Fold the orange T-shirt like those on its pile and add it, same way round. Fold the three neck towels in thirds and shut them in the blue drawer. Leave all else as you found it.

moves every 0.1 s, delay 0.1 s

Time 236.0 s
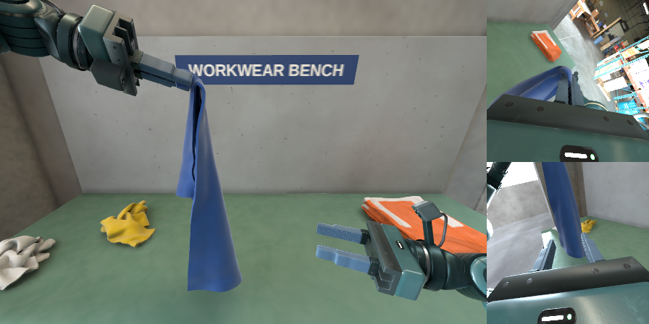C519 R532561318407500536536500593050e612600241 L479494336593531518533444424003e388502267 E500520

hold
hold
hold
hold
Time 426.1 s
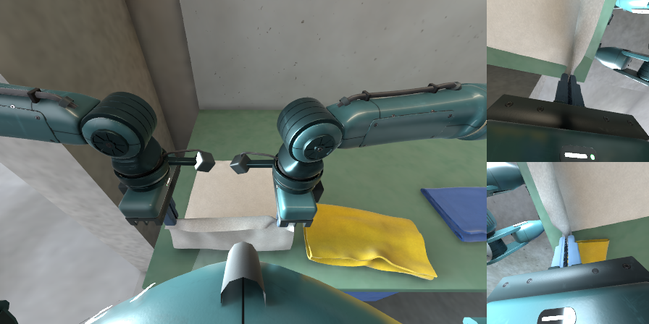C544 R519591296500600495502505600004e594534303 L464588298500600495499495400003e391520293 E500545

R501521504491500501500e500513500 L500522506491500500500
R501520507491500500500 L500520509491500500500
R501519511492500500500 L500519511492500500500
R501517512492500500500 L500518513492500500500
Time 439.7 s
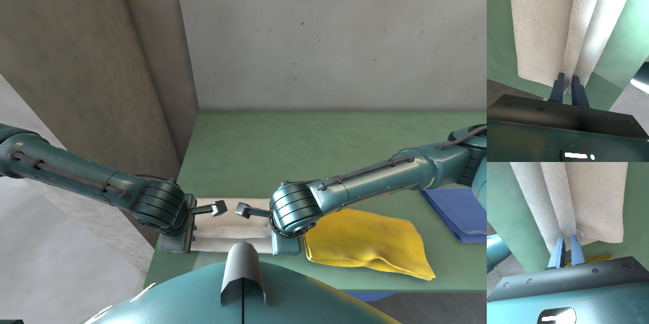C544 R520617301500598521501479598016e593550303 L467616304500598521498521402016e398535301 E500545

R502500493491500500500e503496499 L499501494492500500500
R502500492491500500500 L499500492492500500500
R502500491491500500500 L499500491491500500500
R502500490491500501504 L499500490491500500504
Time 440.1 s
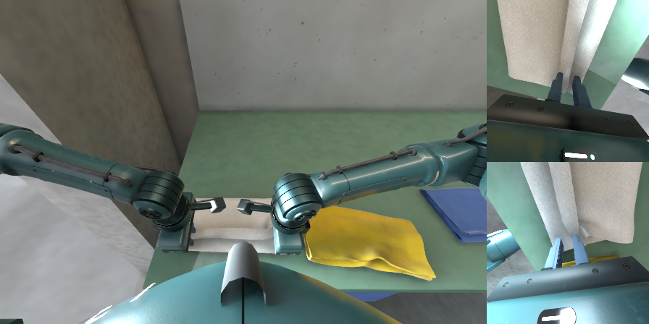C544 R521617298500600509501491600020e594548302 L467616302500600509498509400020e397534300 E500545

R501500489492500501500 L499500489492500500500e501497500
R501500489494500500500 L499500488494500500500
R501499489496500500500 L499500488496500500500
R500499488 L499499488497500500500
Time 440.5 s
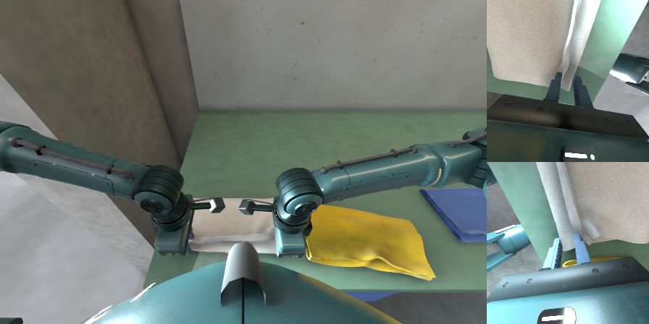C544 R521617293500600496501504600024e596549301 L466616296500600497498497400024e396534300 E500545

R500499488499500500500 L500498488
R500498488 L500498488
R500497488 L500498489
R500497489 L500497490
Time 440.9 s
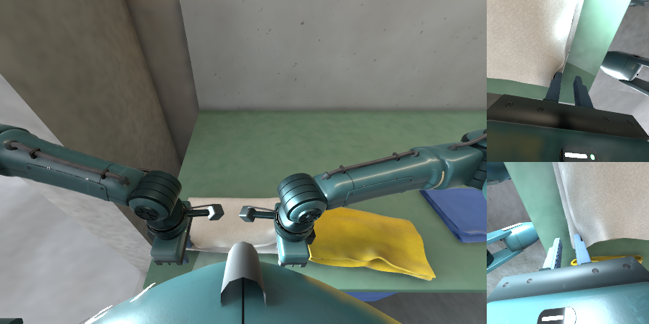C544 R521616289499600495501505600024e595550301 L466616292500600495498495400024e396534300 E500545

R500494493501500500500 L500494492501500500500
R500490496502500500500 L500490495502500500500
R500488497502500500500 L500488497502500500500
R500489498502500500500 L500489498502500500500
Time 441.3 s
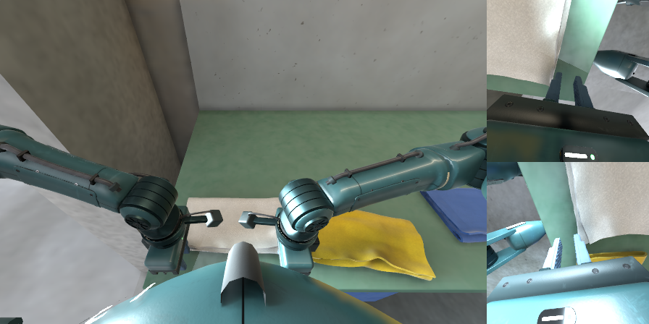C544 R521613285499600497501503600024e595548302 L466612288500600497498497400024e395532299 E500545

R500489498 L500489498
R500489498501500499500 L500489499501500500500
R499490499 L500491500
R499493500501500500500 L500494499501500500500
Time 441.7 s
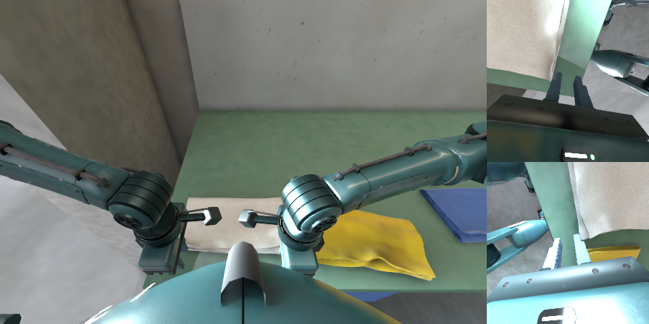C544 R521609284500600499501501600024e594546302 L466608288500600499498499400024e395530299 E500545

R500497500
L500499500
hold
R500500500
hold
B494501500
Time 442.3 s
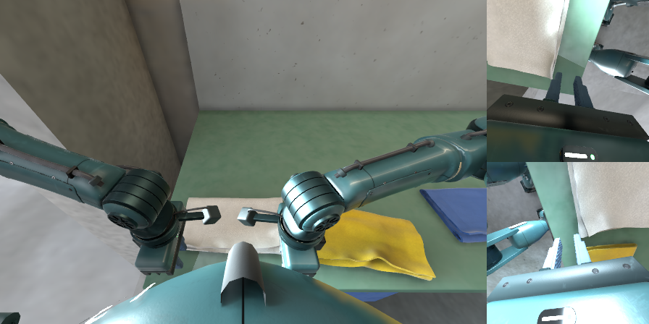C544 R521607284500600500501500600024e594545302 L466606287500600500498500400024e395529298 E500545

B484502500
L500499499 B472504500
B461506500
B452508499
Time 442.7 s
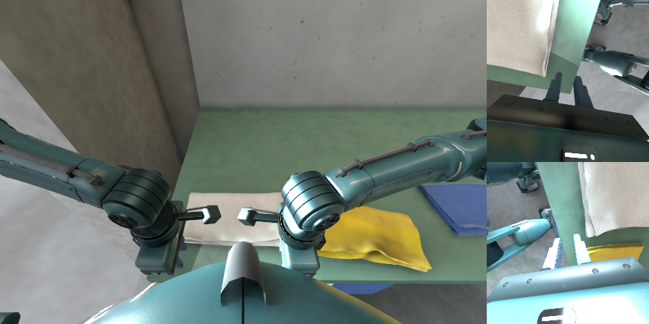C545 R521607284500600500501500600024e594545300 L466606287500600500498500400024e394529295 E500545

B446509499
B440509499
B437509500
B436510500
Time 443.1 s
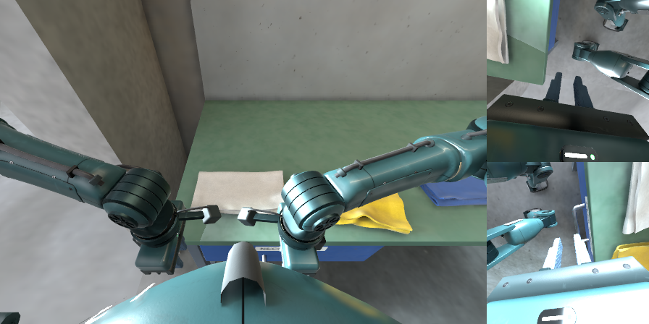C545 R521607284500600500501500600024e594545302 L466606287500600500498500400024e395529298 E500545

B437510499
B440509499
B446508499
B453508500
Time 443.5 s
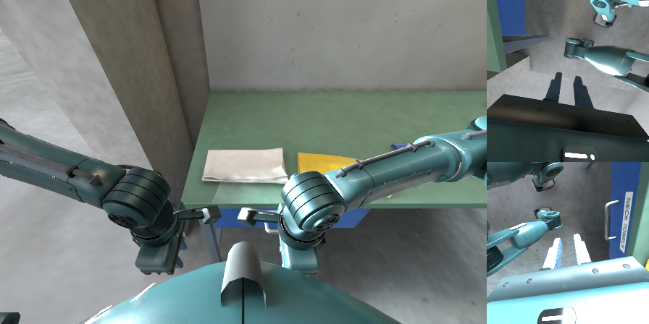C544 R521607284500600500501500600024e594545303 L466606288500600500498500400024e395529299 E500545

B461506500
B471504500
B483503499
hold
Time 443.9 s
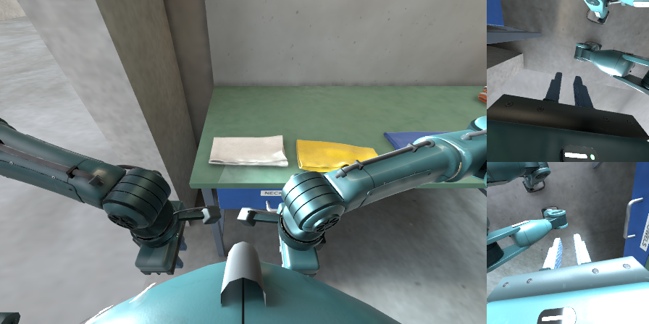C544 R521607285500600500501500600024e594545303 L466606288500600501498501400024e395529299 E500545

hold
hold
hold
hold
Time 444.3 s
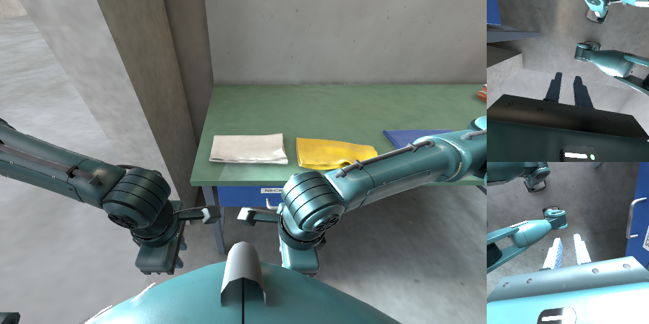C544 R521607284500600500501500600024e594545302 L466606287500600500498500400024e395529298 E500545

hold
R501500501
R504502503501500501500
R508504507503499501500
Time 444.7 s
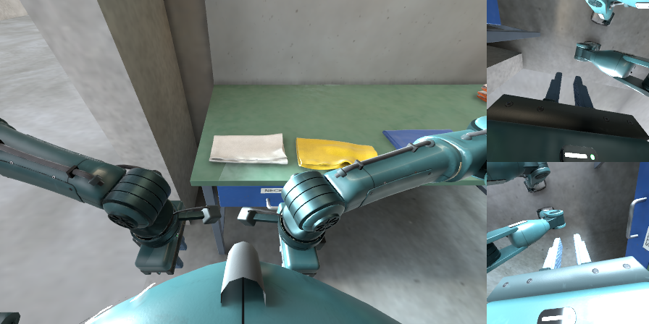C544 R522607285500600500501500600024e595545302 L466606287500600500498500400024e395529298 E500545

R514507511505499502500
R518509515506499503500
R523511519507499504500
R526513522509498505500
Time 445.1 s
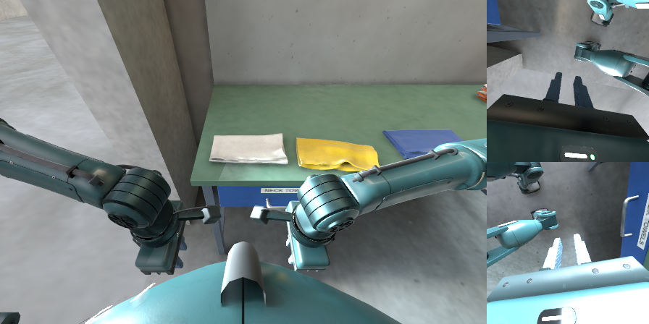C544 R528610290496600507500492600024e606546294 L466606287500600500498500400024e395529298 E500545

R528514524510498505500
R528514524510498505500
R527514524511498505500
R527515524512498506500
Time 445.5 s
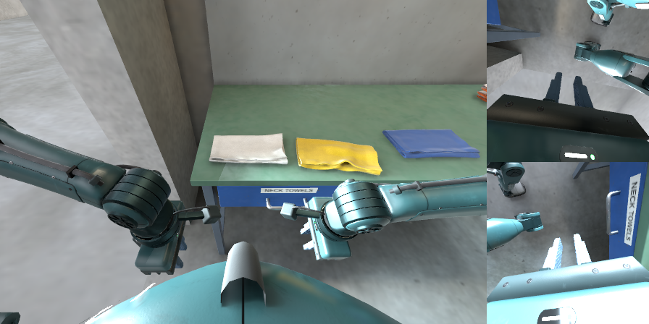C544 R540616300488597522498478597024e621547277 L466606287500600500498500400024e395529298 E500545

R527515524512498506500
R526515524512498506500
R525516525513497507500
R522516524514497507500
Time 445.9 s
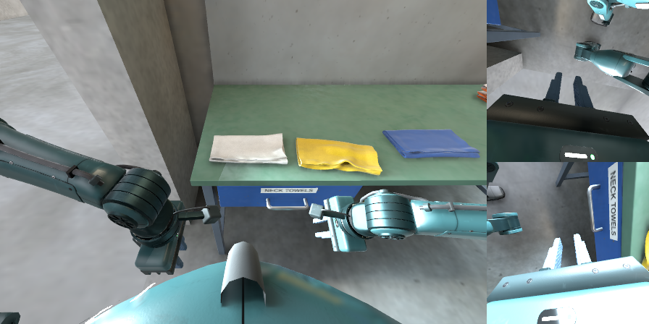C544 R551623311478590538498460592024e629547261 L466606287500600500498500400024e395529298 E500545

R519515522514497507500
R514514520514498507500
R510515520514498507500
R505516520513497506500
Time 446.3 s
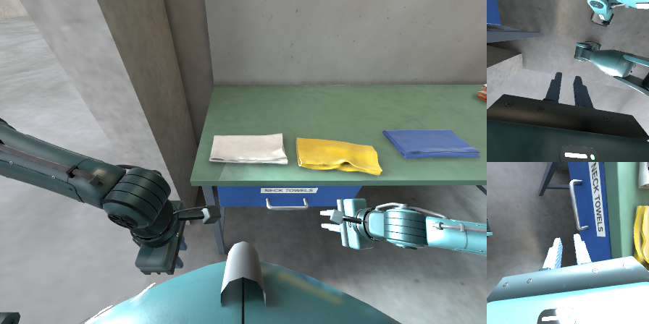C544 R558629319468579553499444583024e630548255 L466606287500600500498500400024e395529298 E500545

R501519522510497505500
R498522525508497504500
R495522524508497503500
R493520520507497503500
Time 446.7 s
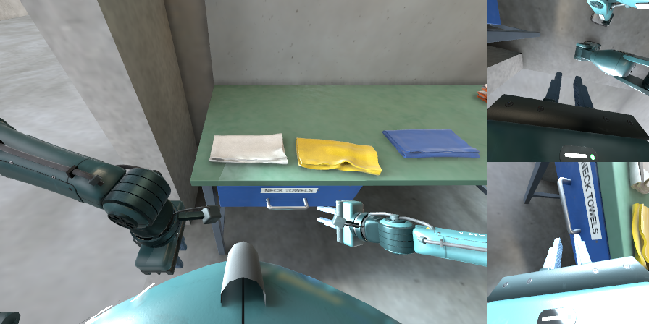C544 R558639330459566564501431572024e627559258 L466606287500600500498500400024e395529298 E500545

R490516514506497503500
R488512510505498502508
R489508505504499501500
R492505502503499501500
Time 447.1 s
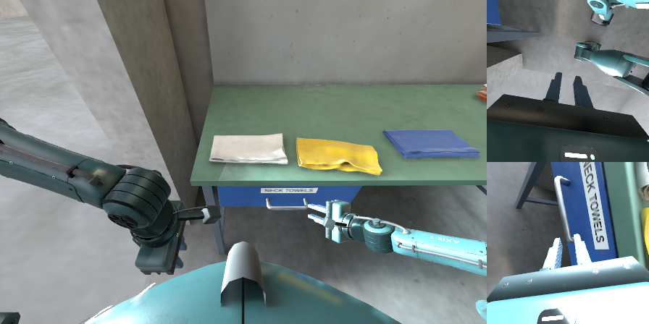C544 R554645336454559567501425566029e623569258 L466606287500600500498500400024e395529298 E500545

R495503501
hold
hold
hold
